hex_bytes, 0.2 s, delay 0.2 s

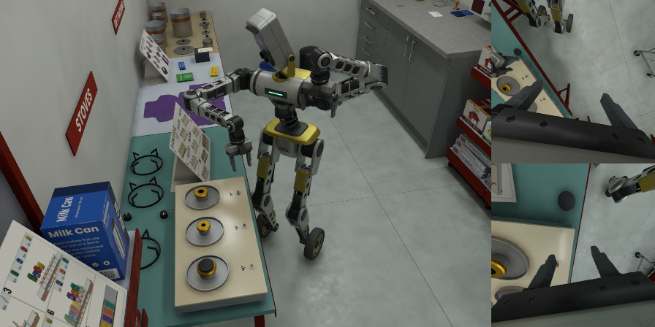R -88 1125 1443, 8 99 -15, 89 0 46, 66. L 226 795 1340, 0 100 0, 84 0 -54, 110. Base. Camera 1285, -4 61 79, 100 6 0

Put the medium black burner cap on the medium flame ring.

9A781992081482C86A670800800800800800800000800800800
